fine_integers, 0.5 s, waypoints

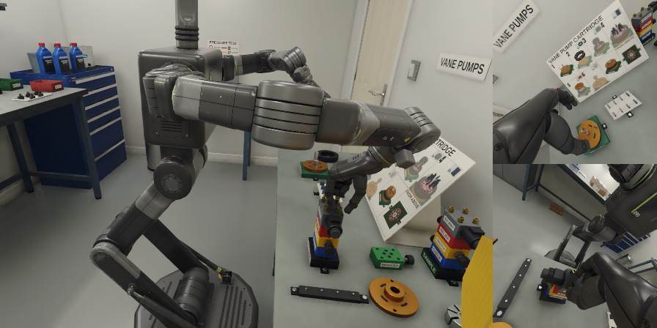R 422 -271 169, 0 0 -100, -96 26 0, 7, tips 15 31 124, 15 62 126, 7 44 74, -10 40 66, -21 39 59. L 414 190 247, 0 0 -100, -100 2 0, 72, tips 15 -3 125, 23 -90 126, 6 -91 126, -10 -40 66, -22 -39 59. Base. Camera 245 -865 530, -7 91 -41, 99 9 4
42232,-27136,16923,19029,-24949,15,736,1540,3082,12442,1523,6236,12561,660,4400,7427,-969,4007,6572,-2110,3923,5947,41358,18971,24692,-22013,22386,-55,7248,1479,-294,12461,2334,-9032,12564,593,-9053,12565,-995,-4011,6592,-2152,-3933,5908,0,0,0

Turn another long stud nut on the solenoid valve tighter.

42232,-27136,17123,19341,-24827,60,53,1546,3560,12454,1606,5603,12591,657,4398,7417,-976,3958,6505,-2084,3926,5959,41284,18948,24727,-22010,22382,-55,7260,1494,-228,12455,2329,-9060,12559,589,-9071,12566,-1006,-4004,6569,-2104,-3938,5894,3,7,7
